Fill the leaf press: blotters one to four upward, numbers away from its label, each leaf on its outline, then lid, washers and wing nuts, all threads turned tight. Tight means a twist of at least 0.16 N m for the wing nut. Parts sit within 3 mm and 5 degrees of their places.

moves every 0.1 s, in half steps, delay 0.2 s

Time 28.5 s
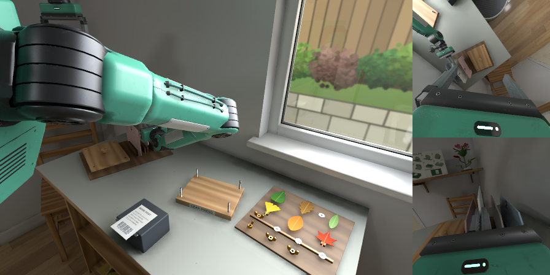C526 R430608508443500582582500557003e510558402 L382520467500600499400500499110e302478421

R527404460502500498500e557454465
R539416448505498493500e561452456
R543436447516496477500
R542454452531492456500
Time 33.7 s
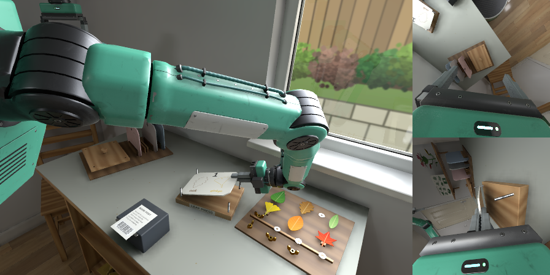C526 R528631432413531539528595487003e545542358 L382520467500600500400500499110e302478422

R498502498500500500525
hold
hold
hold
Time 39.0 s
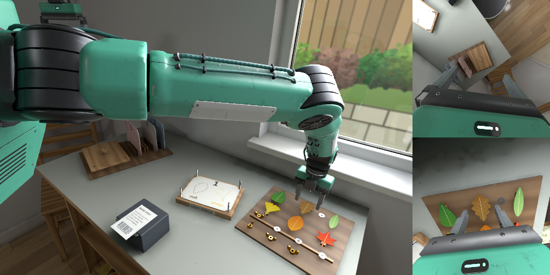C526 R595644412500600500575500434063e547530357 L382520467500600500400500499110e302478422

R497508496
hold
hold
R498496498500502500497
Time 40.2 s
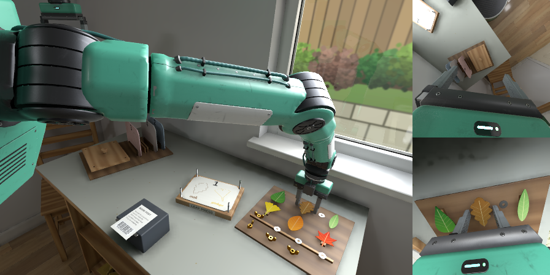C526 R595649412500600500575500433054e546533359 L382520467500600500400500499110e302478422

hold
hold
R497498496500500500496
R497498496502500500509
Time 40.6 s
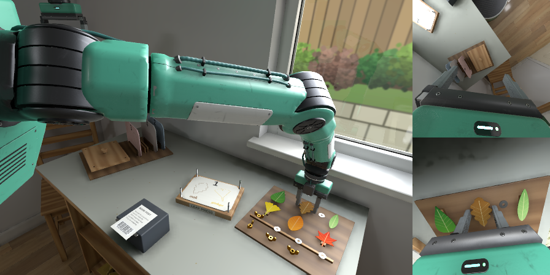C526 R595648412501600500575499433051e546533359 L382520467500600500400500499110e302478422

hold
R498496498500500500500
R498496498
hold
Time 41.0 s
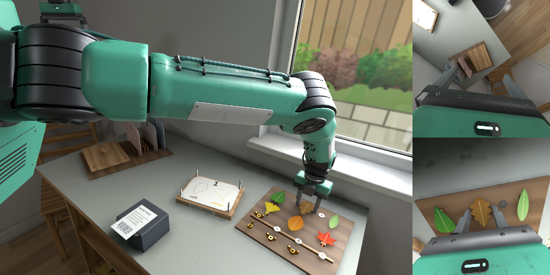C526 R595648412501600501575500433051e546533359 L382520467500600500400500499110e302478422

hold
R494470499
R482442501
R453432509
R423438514500498500500
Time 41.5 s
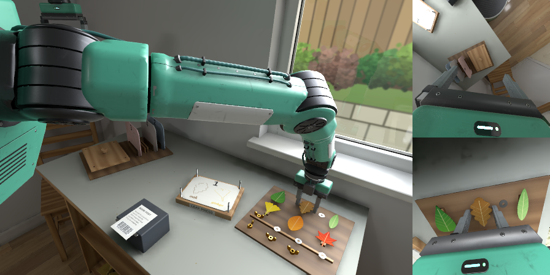C526 R595646413501600500575500433051e547532358 L382520467500600500400500499110e302478421

R406450519
R398464523500498502500
R397476525
R394484523500498502500
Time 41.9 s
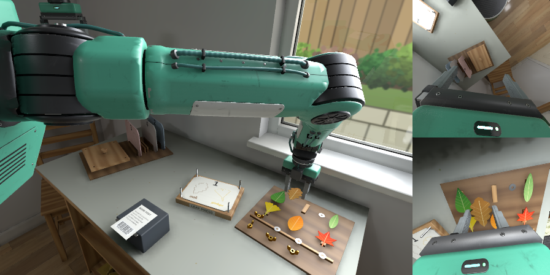C526 R580634416501600501575500434051e550523347 L382520466500600500400500499110e302478422

R393488524
R392490522500498500500
R392492522
R393496524e495502540
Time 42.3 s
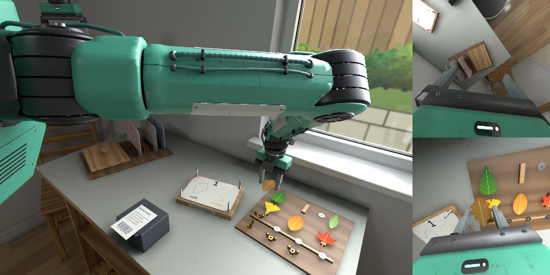C526 R557630422500600501576500435051e550522345 L382520467500600499400500499110e302478422

R393500524498498502500
R395502525
R392510522500498500500
R394514523
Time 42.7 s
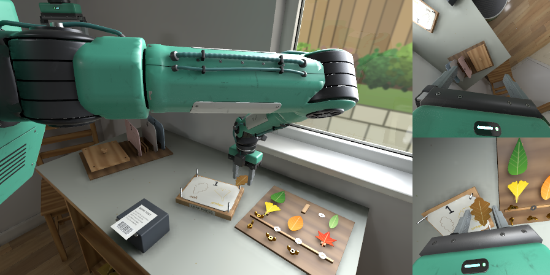C526 R534630428500600501577500436051e549522352 L382520467500600500400500499110e302478422

R396520523500498500500e475514576
R402524520
R420524517500498500500
R445524510
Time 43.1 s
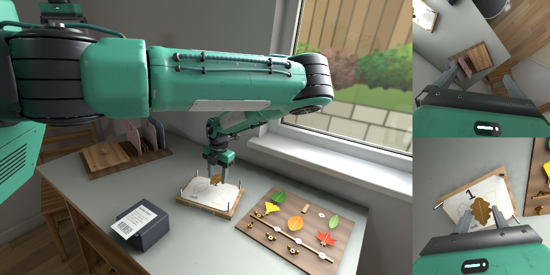C526 R511634434500600500578500437051e545525365 L382520467500600500400500499110e302478422

R470514505
R490502500
hold
hold
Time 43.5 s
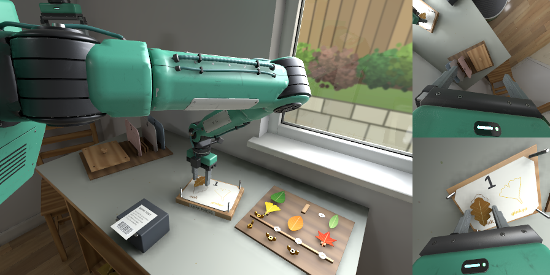C526 R498639437500600500578500438051e541529375 L382520467500600500400500499110e302478421

hold
hold
R500514498
R499530496
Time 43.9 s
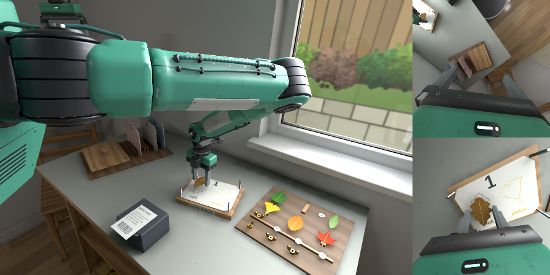C526 R498639437500600500578500438051e541529375 L382520466500600500400500499110e302478421

R499530496
R498520498
R498510498
R500500498500500500510
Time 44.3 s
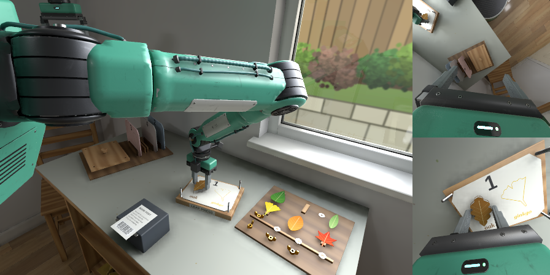C526 R498644437500600500578500438051e540531377 L382520467500600500400500499110e302478421

R500496498500500500509
hold
R498498498
hold
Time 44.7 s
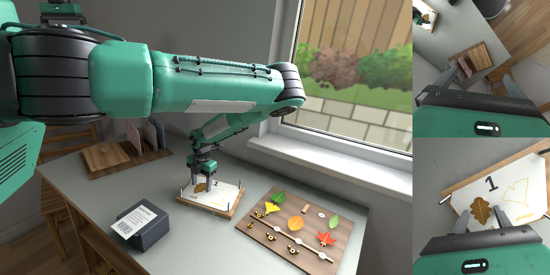C526 R499646437500600500578500438060e539532377 L382520467500600500400500499110e302478421

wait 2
R515476491
R536456485500502500505
R563452476
R585460466500502500503
R599466462e526472432
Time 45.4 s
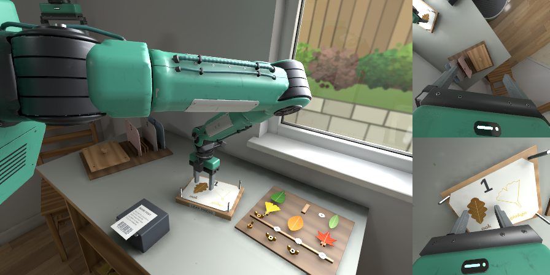C526 R503641436500600500578500437065e542529373 L382520467500600499400500499110e302478422

R601472463500502500503
R599480466500502500500
R599486464500502500503
R601492463
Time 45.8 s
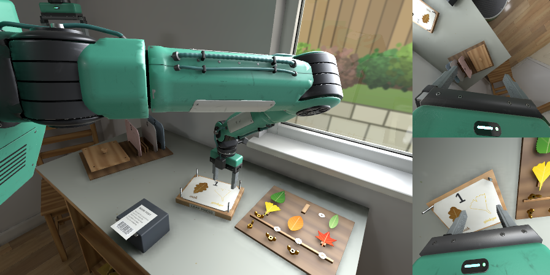C526 R523634428500600500577501436071e548524357 L382520466500600500400500499110e302479421

R603498463502504498500
R601510461
R595520464500502500500
R574526472500502500500
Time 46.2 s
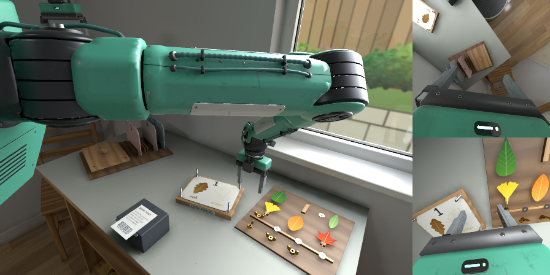C526 R546632420500600501576501435074e550522345 L382520467500600500400500499110e302479421

R552526482
R524514489
hold
hold
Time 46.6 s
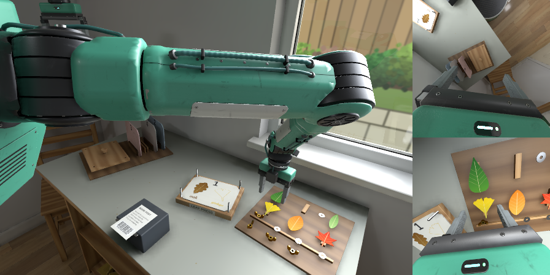C526 R563638414500600501575501433074e550522343 L382520467500600500400500499110e302479421

hold
R498498498
hold
hold
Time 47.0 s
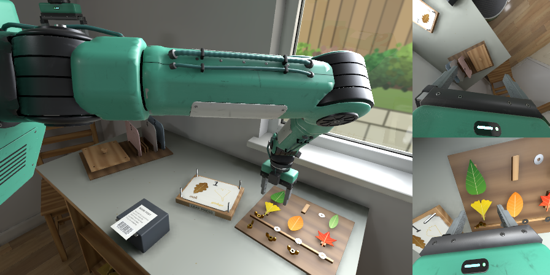C526 R564638413500600501575501433074e550522343 L382520467500600500400500499110e302479421

hold
R497514496
R499532496
R500534498
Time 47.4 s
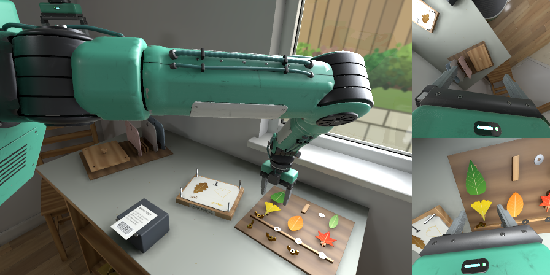C526 R564639414500600501575501433074e550522344 L382520467500600500400500499110e302479421

R500526498
R498520498e495504529
R498518498e494506525
R498508500
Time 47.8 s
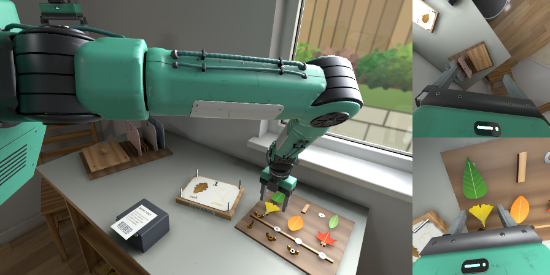C526 R564646413500600500575500433074e549525348 L382520467500600500400500499110e302479421

hold
hold
R498496498500500500497
R498496498500500500496
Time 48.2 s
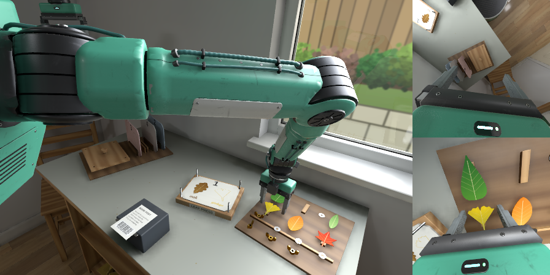C526 R564649413500600501575500434074e549525351 L382520467500600500400500499110e302478422

hold
R498498498500500500497
hold
R498496498500500500497
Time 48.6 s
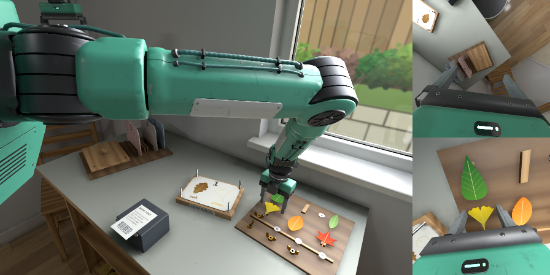C526 R564649413500600500575500434067e549525351 L382520467500600500400500499110e302478422

hold
R498496498500500498497
hold
hold
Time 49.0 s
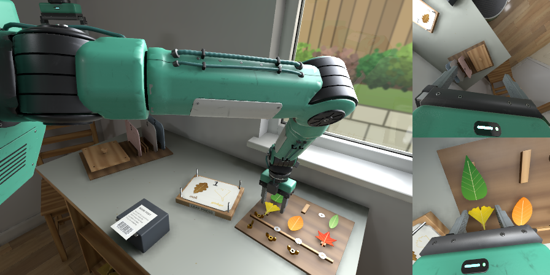C526 R564649413500600500575500434063e549525351 L382520467500600500400500499110e302478422

hold
hold
R492476489500498500500
R480454479500494500500
R456452461502486500500
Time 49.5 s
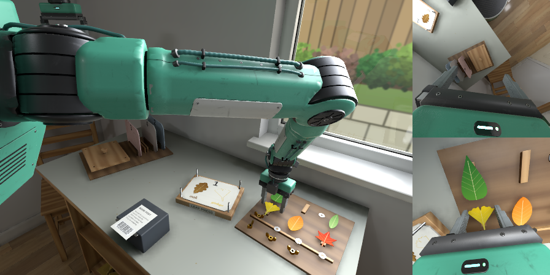C526 R564648413500600500575500434062e549525351 L382520467500600500400500499110e302478422

R431458447502478502500
R416456450500476502500
R409452468500474500500
R406452487500474500500
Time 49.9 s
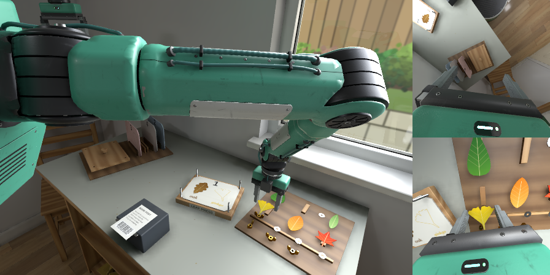C526 R553638405500600501582501443062e551521338 L382520466500600500400500499110e302478421

R407454503498476500500
R409460525498476500500
R413470544500474500500
R426492564500474502500
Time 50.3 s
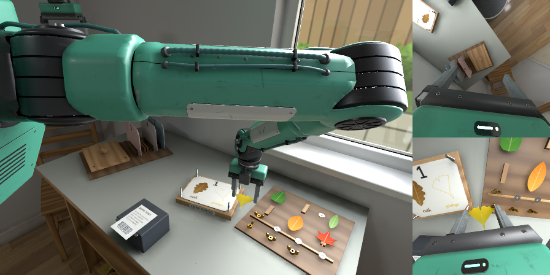C526 R533629404501600500592500460062e551518330 L382520467500600500400500499110e302479422

R445514577500474502500
R470536583500476500500e485524606
R490550579500476500500e479522606
R501546563502480500500
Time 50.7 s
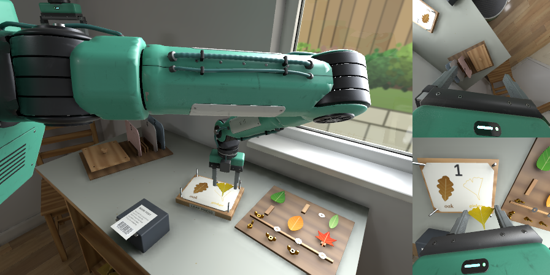C526 R519629419500600500598500479062e550522345 L382520467500600500400500499110e302479422

R505536540502486500500
R505518515
R501502504
hold
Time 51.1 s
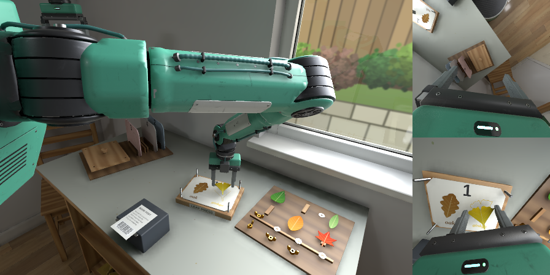C526 R520639431500600500600500492062e546526362 L382520467500600500400500499110e302478422

hold
hold
hold
hold
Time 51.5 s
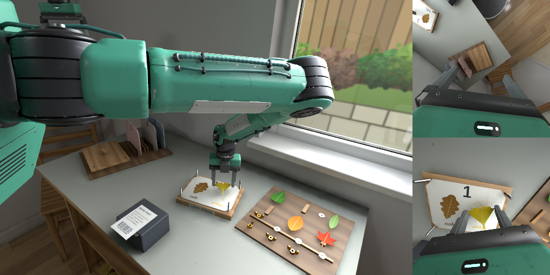C526 R520639432500600501600500492062e546526363 L382520467500600500400500499110e302478421

hold
R499514496
R499528494
R499528496
R498520498
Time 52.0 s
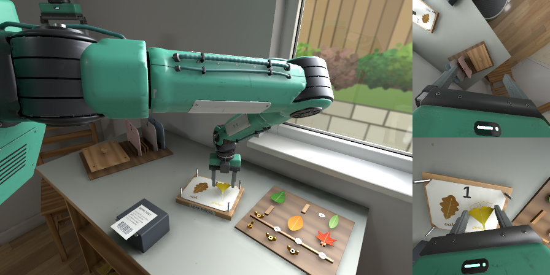C526 R520640432500600501600500492062e546527363 L382520466500600500400500499110e302478421

R498510498
R497502496500500500509
hold
hold
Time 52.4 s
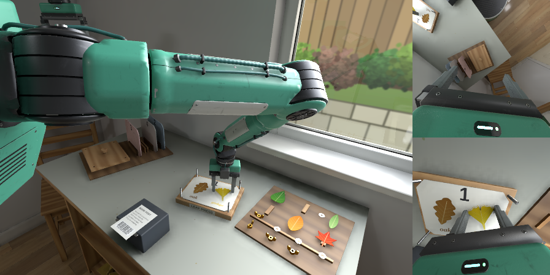C526 R520645431500600501600500492062e545529365 L382520467500600500400500499110e302478422

hold
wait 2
R489474508502494510497
R475452519504488522490
R454448539508478533500
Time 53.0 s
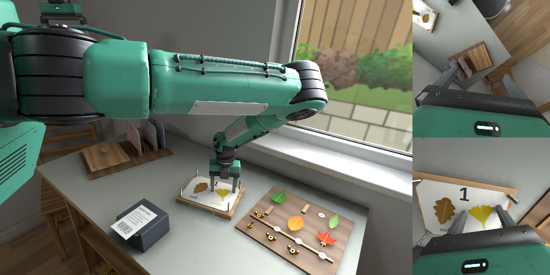C526 R520646431500600500600500492071e545529365 L382520467500600500400500499110e302478421

R434454559514472544493
R424460573523470547500
R421470578529472546493
R421474579535474545500
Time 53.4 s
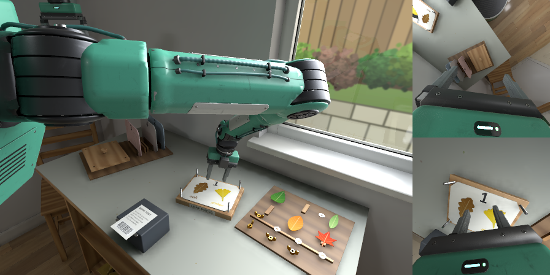C526 R511636440476597505597524508054e545528364 L382520466500600500400500499110e302478421

R421476579540478541493
R423478579545482536500e477550529
R425480579549486534493e473558529
R423480581552492529500
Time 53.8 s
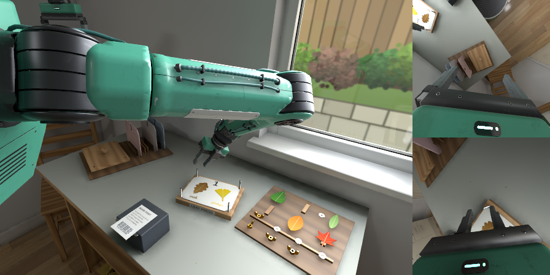C526 R494630458444580520581548535040e542535370 L382520467500600500400500499110e302478421

R426482583556498526495
R428482582559502522500
R430484582560508516500
R432484582559516512500
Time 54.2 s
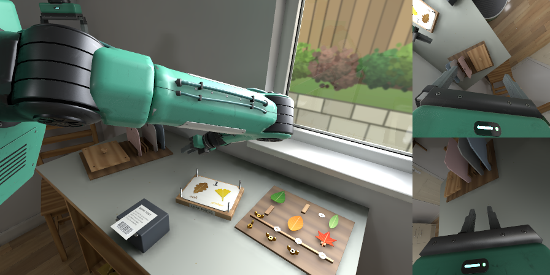C526 R479626477427554541567545559028e536549375 L382520467500600500400500499110e302478421

R434486581558520508500
R435486581555526502500
R439488578551530499500
R453492564540526499500
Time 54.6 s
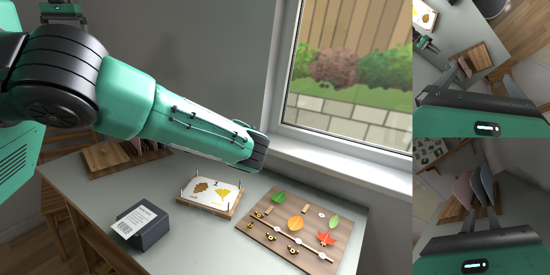C526 R464623495428524565569522569028e523572377 L382520467500600500400500499110e302478421

R466494545530522499500
R482494522516514497500
hold
hold
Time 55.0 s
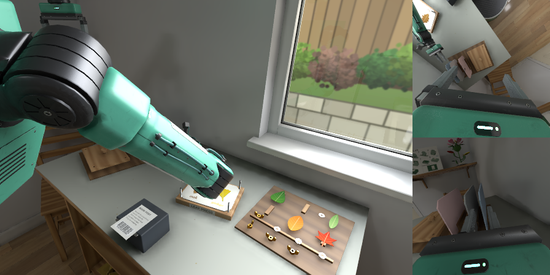C526 R455622510442502581581501558028e502591378 L382520467500600500400500499110e302478421

hold
R498498498
hold
hold
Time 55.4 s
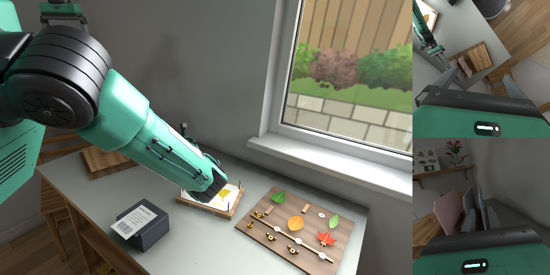C526 R454622511444501583583500556028e500592377 L382520466500600500400500499110e302478421

hold
R489498508
R481498520500500502500
R474498527
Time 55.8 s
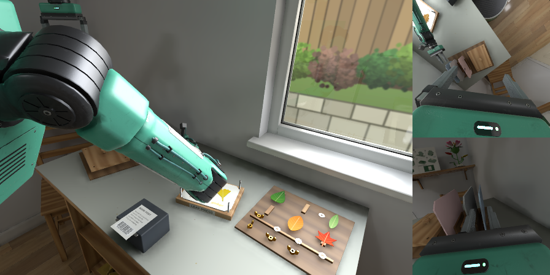C526 R454622511444501583583500556028e500592378 L382520467500600500400500499110e302478421

R474500527
R478496526
R484496521
R488496510
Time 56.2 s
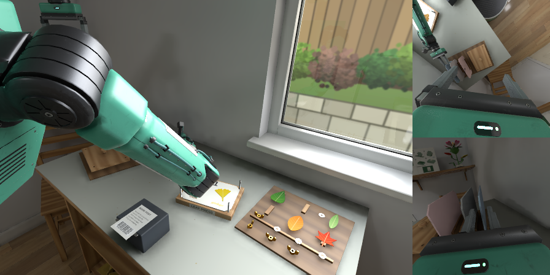C526 R449622517444500583583500556028e494592383 L382520467500600500400500499110e302478421

hold
hold
R500496498500500500472
hold
